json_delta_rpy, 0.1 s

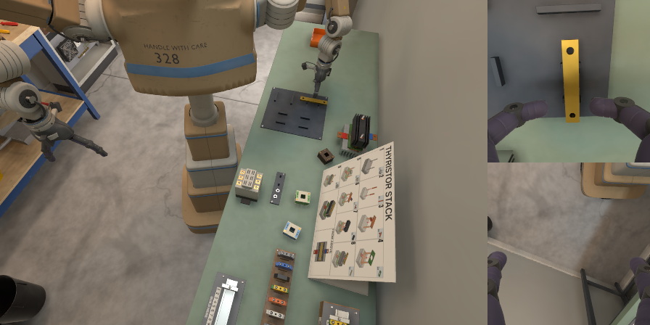R 313 -353 290, 0 0 -100, 0 100 0, 126, tips 0 -74 146, 0 74 147. L -71 513 74, 0 0 -100, -93 38 0, 38, tips 0 28 130, 0 -27 131. Base. Camera 773 87 918, -51 6 -86, 12 99 -1

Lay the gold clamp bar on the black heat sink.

{"left": {"position": {"x": -0.7, "y": 0.7, "z": -4.0}}}
